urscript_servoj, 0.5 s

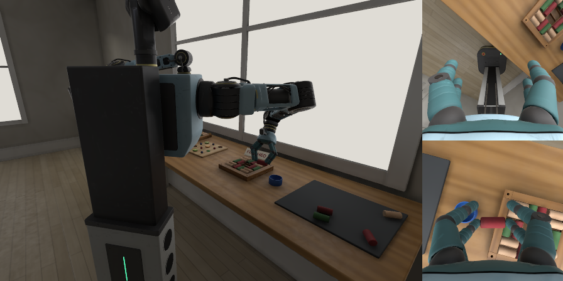R joints 93 62 -116 82 -65 91 129, 400 -359 899, -46 20 -86, 40 92 0, 46, tips 19 -31 131, 19 31 131, -19 31 131, -19 -31 131. L joints 105 17 -81 103 -73 100 -2, 370 -9 1122, 0 0 -100, 0 -100 0, 112, tips 19 66 131, 19 -66 131, -19 -66 131, -19 66 131. Torso joints 719. Base. Camera -580 -334 1283, 93 20 -29, 21 -98 0
servoj([1.6277, 1.0765, -2.0187, 1.4279, -1.1413, 1.5870, 2.2474]) # right
rq_move(151) # right
set_thumb([0.019, -0.031, 0.131]) # right
set_index([0.019, 0.031, 0.131]) # right
set_middle([-0.019, 0.031, 0.131]) # right
set_ring([-0.019, -0.031, 0.131]) # right
servoj([1.8368, 0.2982, -1.4092, 1.7894, -1.2685, 1.7444, -0.0325]) # left
rq_move(0) # left
set_thumb([0.019, 0.066, 0.131]) # left
set_index([0.019, -0.066, 0.131]) # left
set_middle([-0.019, -0.066, 0.131]) # left
set_ring([-0.019, 0.066, 0.131]) # left
set_torso([0.719])
set_base([0.000, 0.000, 0.0000])

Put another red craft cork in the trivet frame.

servoj([1.5354, 0.8034, -1.9704, 1.2018, -0.9890, 1.4608, 2.4924]) # right
rq_move(152) # right
set_index([0.019, 0.030, 0.131]) # right
set_middle([-0.019, 0.028, 0.131]) # right
set_ring([-0.019, -0.029, 0.131]) # right
servoj([1.8384, 0.2962, -1.4076, 1.7879, -1.2664, 1.7457, -0.0313]) # left
